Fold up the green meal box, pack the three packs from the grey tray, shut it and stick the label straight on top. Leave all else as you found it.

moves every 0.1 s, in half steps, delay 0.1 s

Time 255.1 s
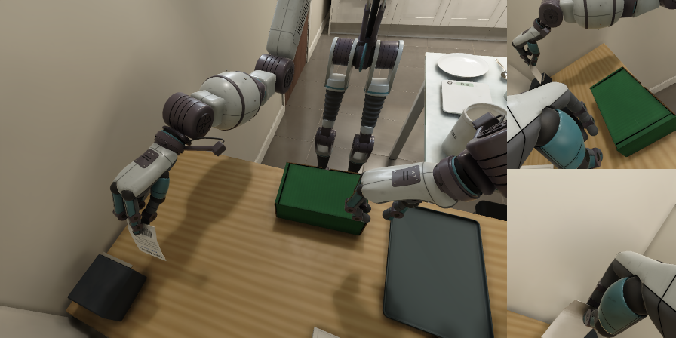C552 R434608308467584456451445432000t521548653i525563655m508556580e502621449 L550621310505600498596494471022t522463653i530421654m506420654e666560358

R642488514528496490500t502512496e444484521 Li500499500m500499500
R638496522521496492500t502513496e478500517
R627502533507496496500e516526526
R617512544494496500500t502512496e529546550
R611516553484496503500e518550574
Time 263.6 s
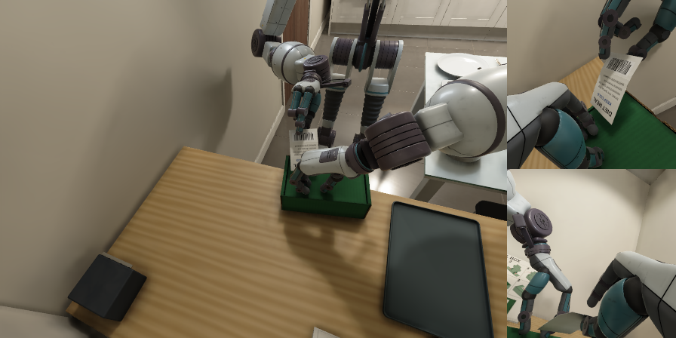C552 R519619374473552419465416458008t521537653i524577655m509554593e500637535 L524639338496600502595504470023t524463653i530420655m505419654e655574361

Rt500499500 L487506456t494503500
L493506469
hold
hold
Lt497503500
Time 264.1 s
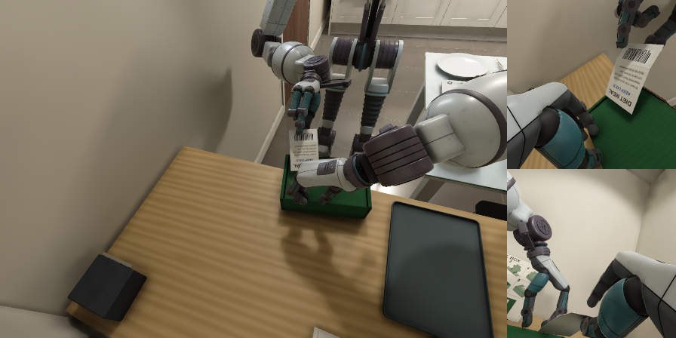C552 R519619374473552419465416458009t521536653i524577655m509554593e500637535 L523638332496600502595504470023t520464653i530420655m505419654e651574361

hold
R499492498i500496500 L504496499
R499476498i500495500e489498491 L510478499498500501500e517484495
R500460500i500495500e485496486 L533466507496496501500t500501501e546476495
R500454500i500494500e487496483 L568468519494492500500t503499500e586474502
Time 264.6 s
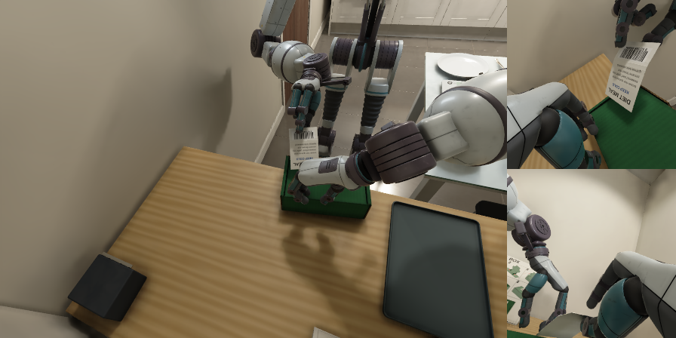C552 R519614374473552419465416458007t521536653i524573655m509554593e498636533 L525635332496600500595504470026t518466653i530420655m505419654e655572360

R502466501i501495500e492498488 L599484533491488498500e616480512
Ri501494500e496500493 L613490537491486498500e627480519
R502496501t500503500i500498499 L603490547491488498500t501499500
Rt501507499i501495498m500500498 L586496564489490499500
Rt501510497i501493496m500499496 L560502589489494499500
